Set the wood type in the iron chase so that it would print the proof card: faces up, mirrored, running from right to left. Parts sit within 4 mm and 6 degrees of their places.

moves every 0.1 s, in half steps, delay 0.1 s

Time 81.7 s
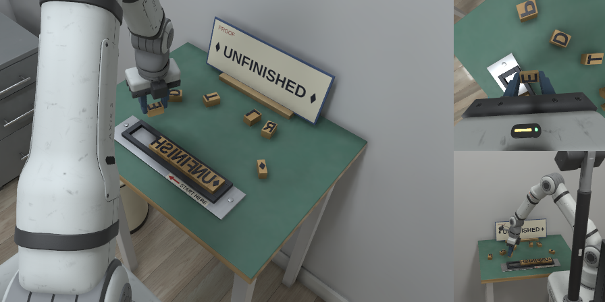C548 R465672434491598515586500552039e468542367

R492508446498458500500
R494514466498474500500
R496522484500488500500
R498524496
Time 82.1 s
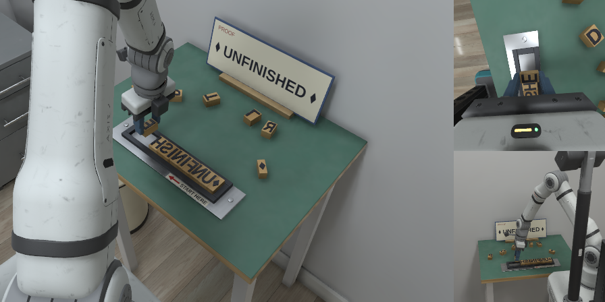C548 R464673422486598511565500576039e469539363

R500518500500498500500
R500508502
hold
R500500500
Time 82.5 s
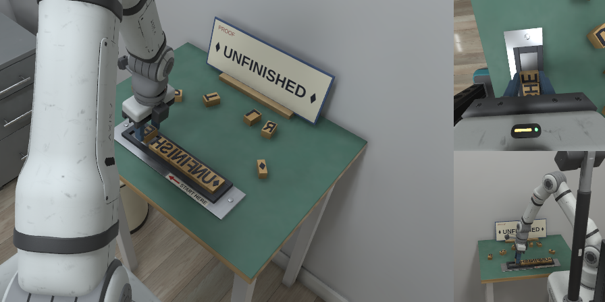C548 R463677421486598511563500578039e469541365

hold
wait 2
R506502496
R510504494500502500500
R510504494
